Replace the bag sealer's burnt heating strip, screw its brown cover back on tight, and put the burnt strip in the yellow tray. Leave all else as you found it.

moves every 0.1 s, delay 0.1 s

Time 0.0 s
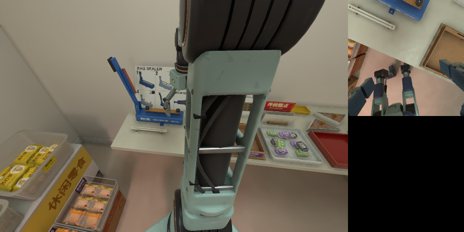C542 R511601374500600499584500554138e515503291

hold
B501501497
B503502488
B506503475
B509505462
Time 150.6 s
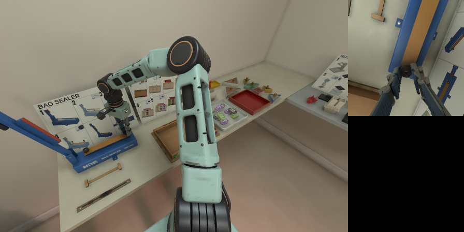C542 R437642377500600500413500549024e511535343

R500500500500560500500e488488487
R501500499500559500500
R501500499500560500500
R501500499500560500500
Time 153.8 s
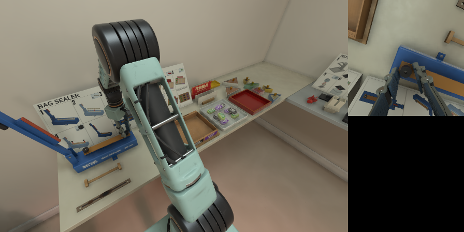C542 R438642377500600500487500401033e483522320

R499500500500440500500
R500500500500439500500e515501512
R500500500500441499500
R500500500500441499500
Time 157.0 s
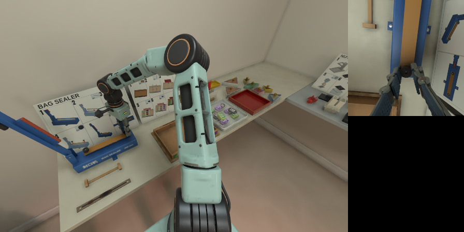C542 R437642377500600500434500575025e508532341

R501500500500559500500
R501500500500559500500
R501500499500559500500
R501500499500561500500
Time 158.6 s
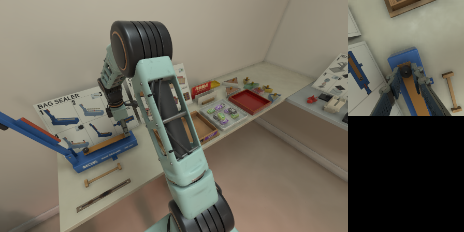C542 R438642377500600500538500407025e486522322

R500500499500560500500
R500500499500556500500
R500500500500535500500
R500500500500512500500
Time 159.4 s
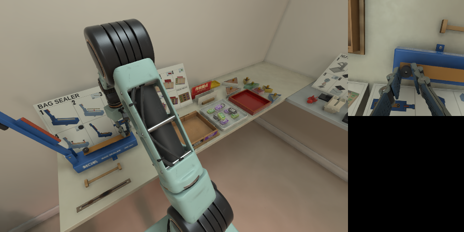C542 R438642377500600501443501418025e479522317

hold
hold
R500500500500496500500
R500500500500477500500e508499505
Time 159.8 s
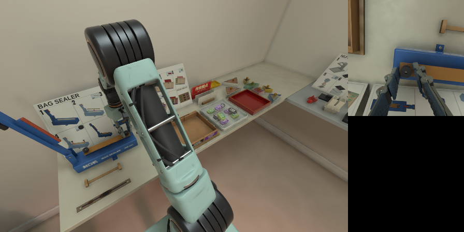C542 R438642377500600500443500418033e479522317

R500500500500456500500
R501500500500446500500
R500500500500446500500
R499500500500445500500
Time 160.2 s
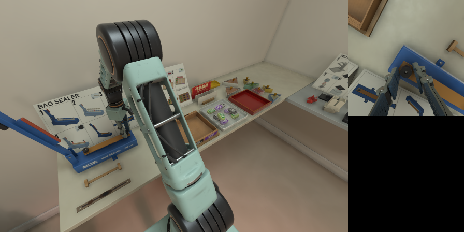C542 R438642376500600500504500400033e484522321

R500500500500444500500e514501511
R500500500500445500500
R500500500500445500500
R500500500500444500500
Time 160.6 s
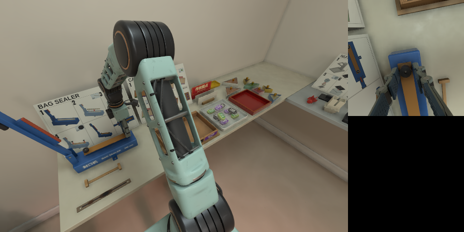C542 R438642377500600500577500436033e489523325

R500500500500445500500
R500500500500445500500e514505511
R500500500500445500500
R500500500500446500500
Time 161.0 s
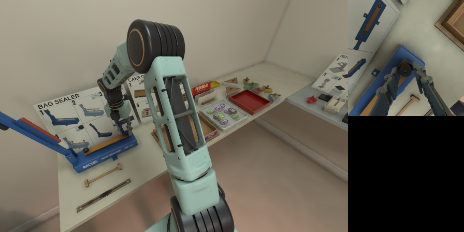C542 R438642377500600500599500513033e495524329

R500500500500445499500
R500500500500445499500e514507512
R500500500500445500500
R500501500500444500500
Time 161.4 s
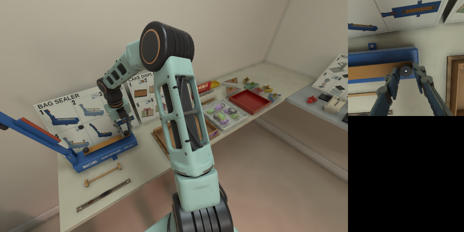C542 R438642377500600500566500575033e499526333

R500500500500446500500
R500500500500446500500e514510513
R500500500500445500500
R500501500500445500500
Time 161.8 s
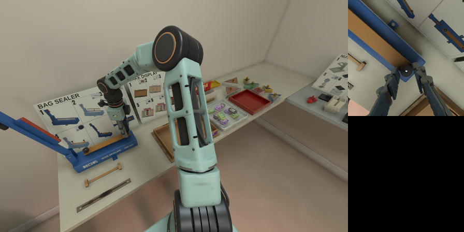C542 R438642377500600500489500599033e505530338

R500500500500444500500
R500500500500446500500e513513512
R500500500501450500467
R500500500501468500500
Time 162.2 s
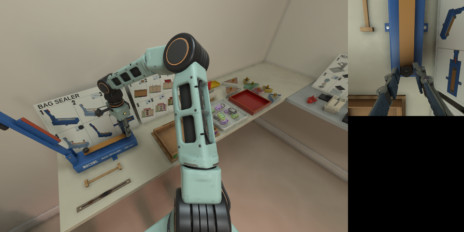C542 R438642377500600500419500558033e510535343

hold
hold
hold
hold
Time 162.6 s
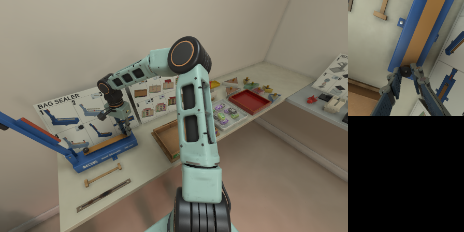C542 R438642377500600500406499533024e512536344

R500500500500504500500
R500500500499524500500
R500500500499547500500e490491492
R500501500500557500500
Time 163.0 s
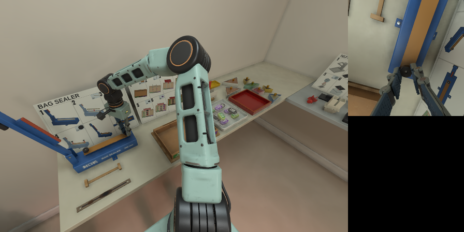C542 R437642377499600500417500556023e510534342

R500501500500559500500
R501501500499560500500
R501501500499558500500e488491489
R501501499500559500500
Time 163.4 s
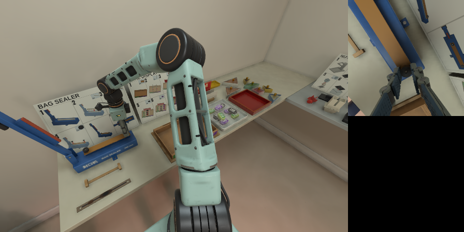C542 R437642377500600500479500598023e505530338

R501501499500559500500
R501501499499560500500e487493489
R501501499499559500500
R501501499500558500500
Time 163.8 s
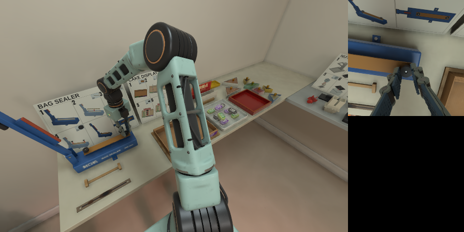C542 R438642377500600500563500577023e499526333

R501501499500559501500
R501501499500559501500e489495491
R501501499500559501500
R501501499499559501500
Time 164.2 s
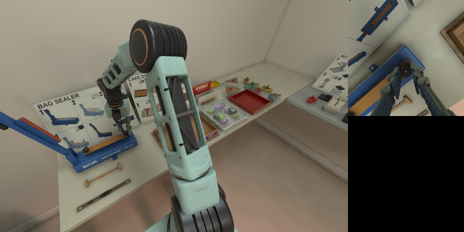C542 R438642377500600500600500501023e493524328

R500501499500559501500
R500501499500559501500
R500501499500558500500
R500501499500559500500e489499491
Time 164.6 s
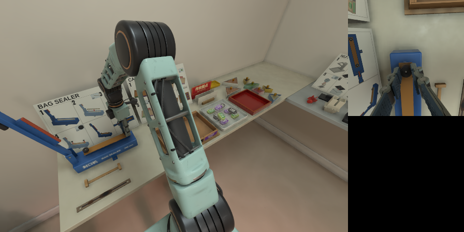C542 R438642377500600500564500423023e487522323

R500501499500555500500
R500501499500535500500
R500501499500514500500
hold
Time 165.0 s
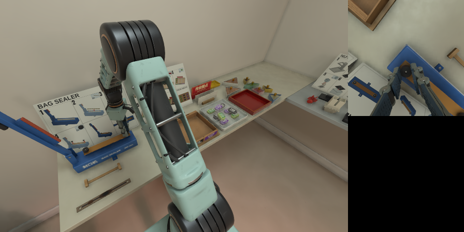C542 R438642377500600500497500400023e483522320

hold
R500501500500502500513
hold
R500500500
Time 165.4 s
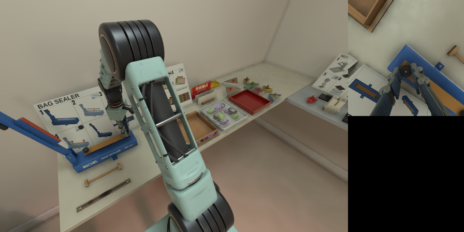C542 R438642377500600500494500400026e483522320

hold
R500494500500500500496
R500486500
R499480492500497500500
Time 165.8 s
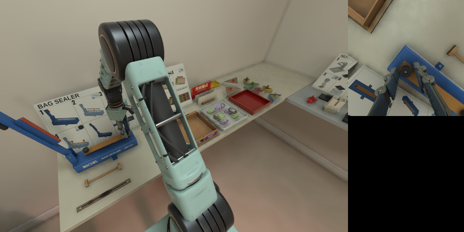C542 R438640376500600500494500400033e484521319

R496481477500492500500
R492487461500488500500
R489498449500487500500
R488507443500487500500
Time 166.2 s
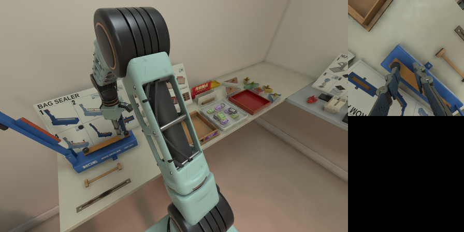C542 R436634367500600500504500400032e486516312

R488509439499487499500
R488509439499487499500
R487509439499487500500
R487509439499487500500
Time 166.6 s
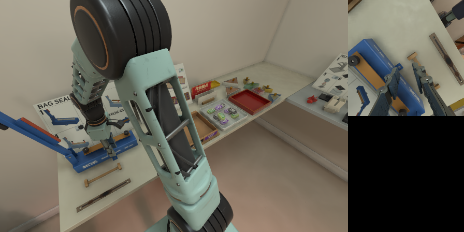C542 R431637342500600501523501403033e486511302

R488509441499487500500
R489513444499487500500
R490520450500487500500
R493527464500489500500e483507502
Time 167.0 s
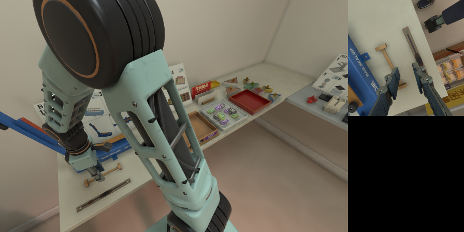C542 R426642316500600500542500409032e484510294

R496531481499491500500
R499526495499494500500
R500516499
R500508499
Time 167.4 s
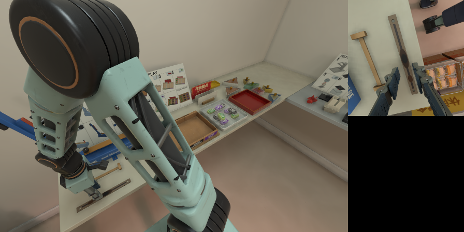C542 R424654306501600501554500416032e476514295

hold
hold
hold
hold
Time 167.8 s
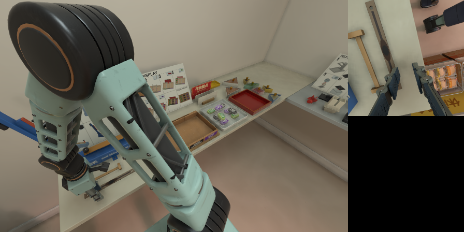C542 R424656306500600500555500416032e475515296

R502500509
R503500519
R504501526
R504501527
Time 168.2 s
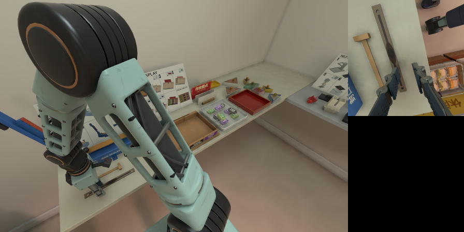C542 R425656311500600500555500416032e475515298

R504500521
R503500512
R501500505
hold
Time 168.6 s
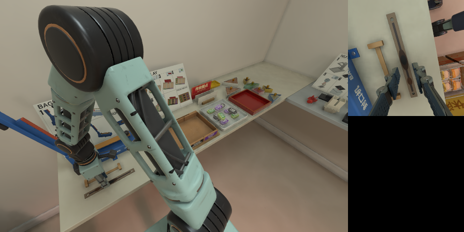C542 R426656319500600500555500416032e476516302

hold
hold
R500506500
R500512500
R500517500
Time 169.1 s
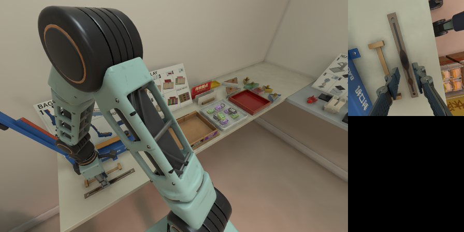C542 R426658319500600500554500416032e475517303

R500517500
R500511500
R500504501500500501468
hold
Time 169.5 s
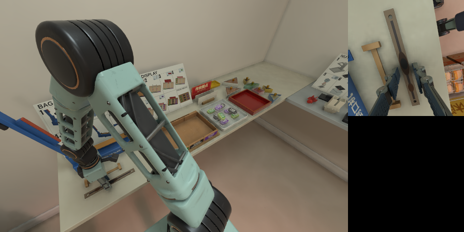C542 R426663319501600500555500416033e472519304

R500502500500500500500
hold
R499501500
hold
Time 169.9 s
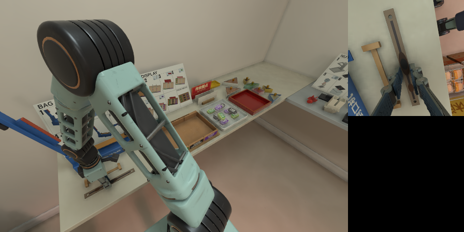C542 R426663319500600500554500416019e472519305

hold
R500501500
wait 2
R500497500
R500491500
R500480500
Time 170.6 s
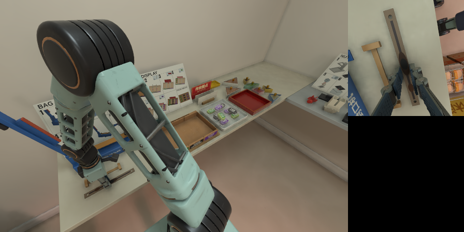C542 R426663319500600500554500416019e472519304

R502469501
R508459505
R517454511
R530460521
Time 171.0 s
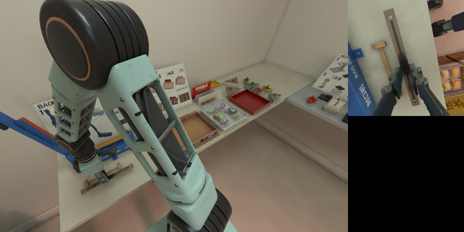C542 R428650320500600500555501416019e481513300

R541470530
R547480535
R551485537
R551487537
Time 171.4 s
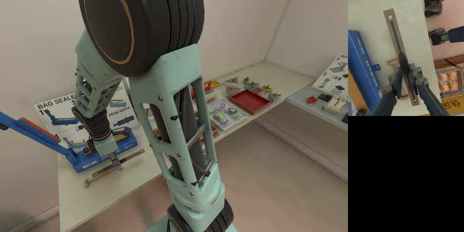C542 R443636332499600500555500416019e496506294

R550487537
R549487536
R550487537
R550488536
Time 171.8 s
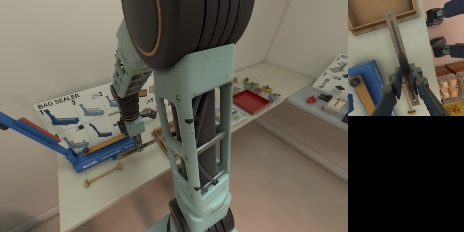C542 R465630348499600499555500416019e505504293

R549488536
R543489531
R535491526
R525494519
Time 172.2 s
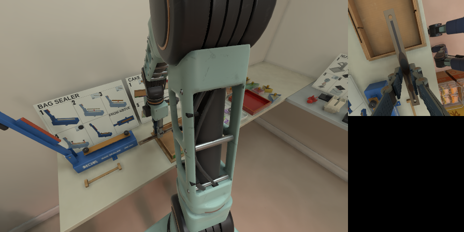C542 R485625362499600499555500416019e509504295

R517496512
R508498506501500499500
hold
hold
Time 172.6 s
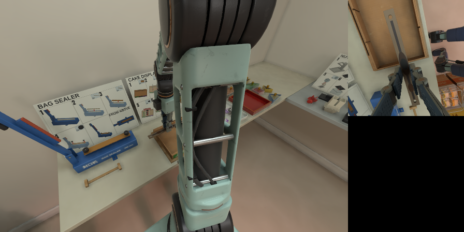C542 R493623368500600500555500416019e510505297

hold
hold
B500498500
B501495500
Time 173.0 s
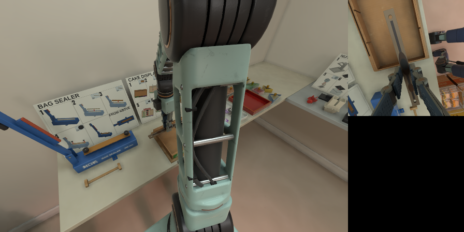C542 R493623368500600500555500416019e510505297

B501492500
B502490500
B502488500
B502486500
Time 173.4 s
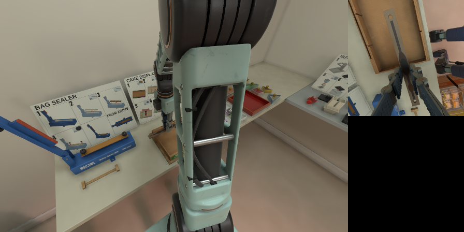C542 R493623368500600500555500416019e509505296

B502483500
B503481500
B504479500
B504478500
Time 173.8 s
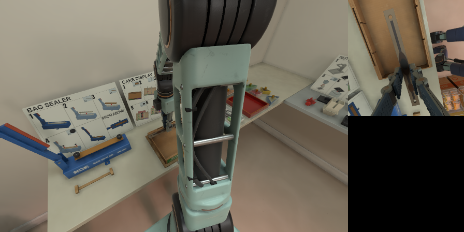C542 R493623368500600500555500416019e509505296

B504475500
B504473500
B504472500
B505470500
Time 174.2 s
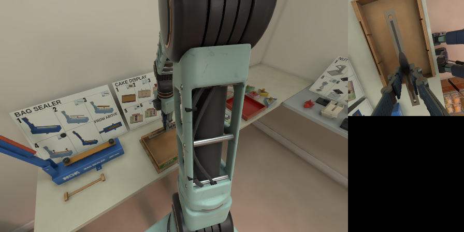C542 R493623368500600500555500416019e509505296

B505468500
B505466500
B506465500
B506464500
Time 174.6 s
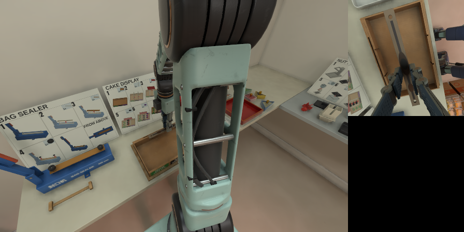C542 R493623369500600500555500416019e510505297

B506464500
B506462500
B506461499
B506461499
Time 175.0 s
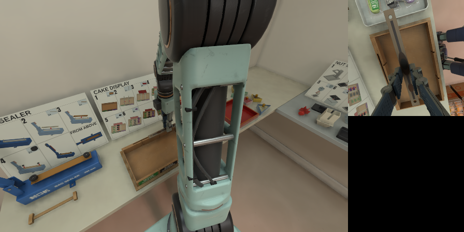C542 R493623368500600500555500416019e508505295

B506461500
B507460500
B507460500
B507459500
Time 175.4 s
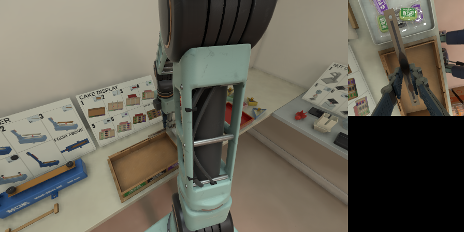C542 R493623369500600500555500416019e508505295

B506460500
B506461500
B506461500
B506461500
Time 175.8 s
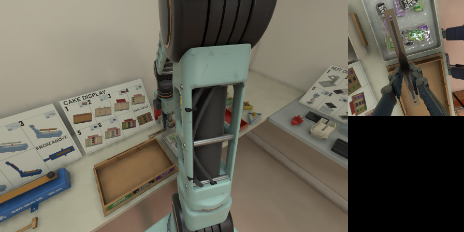C542 R493623368500600500555500416019e508505295

B506461500
B506462500
B506463500
B506464500
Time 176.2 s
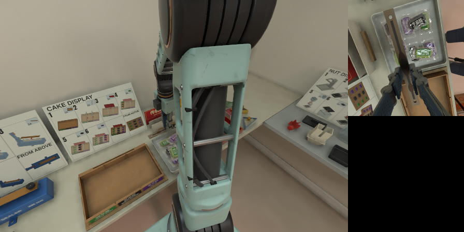C542 R493623368500600500554500416019e510505297

B506466499
B505467499
B505469500
B505470500
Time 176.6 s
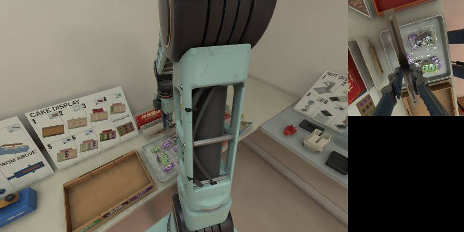C542 R493623368500600500554500416019e509505295

B505472500
B504473500
B504475500
B503478500
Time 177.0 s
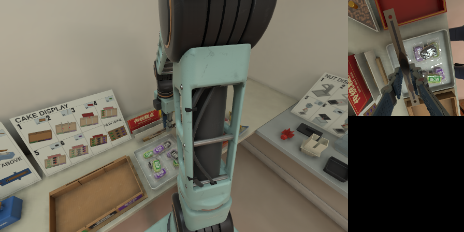C542 R493623368500600500555500416019e509505296

B503480500
B503482500
B503484500
B502487500
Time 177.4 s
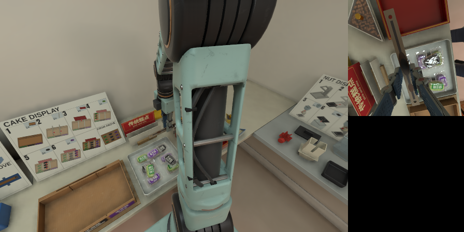C542 R493623368500600500555500416019e509505296

B502489500
B501491500
B501494500
B501496500
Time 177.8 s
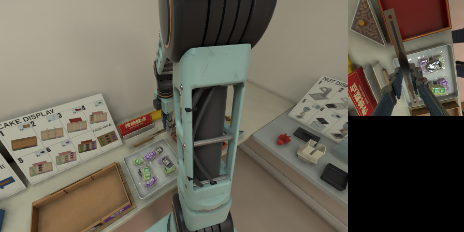C542 R493623368500600500555500416019e510505296

hold
hold
hold
R495500508
